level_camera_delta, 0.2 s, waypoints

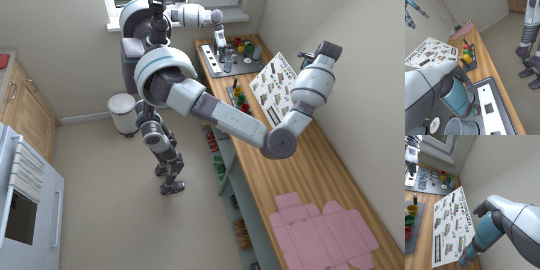R 575 782 927, 1 100 0, 34 0 94, 119, tips 21 -14 152, 30 130 154, 6 130 155. L 187 1048 1410, 1 100 -1, -44 1 90, 33, tips 22 -21 153, 22 -94 155, 9 -54 92. Base. Camera 2012, 6 83 56, 100 -7 0

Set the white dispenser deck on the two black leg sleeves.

R500500500500500500500t500500500i500500500 L481524538502513501493t500496500i500503500m500500501 B500500500
